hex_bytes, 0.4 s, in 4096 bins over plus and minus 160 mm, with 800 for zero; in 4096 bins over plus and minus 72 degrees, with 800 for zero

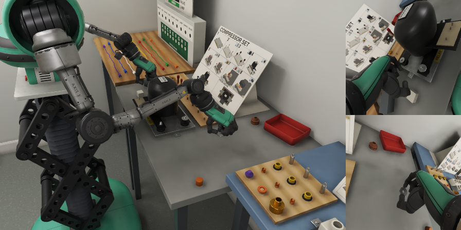R 168 627 827, 0 100 0, 98 0 -17, 12, tips 17 28 107, 18 64 108, 6 45 64, -10 41 58, -22 41 53. L -119 609 1179, 0 100 0, -97 0 24, 20, tips 17 -23 107, 17 -71 108, 7 -44 74, -10 -40 66, -21 -39 59. Base. Camera 1485, 0 55 84, 100 1 0

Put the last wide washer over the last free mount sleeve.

8BE52D8007F77FE758FFF800800800800800800800800800800800800800800800800800800800800800CAF800800800800800800800800800800800800800800800800800800
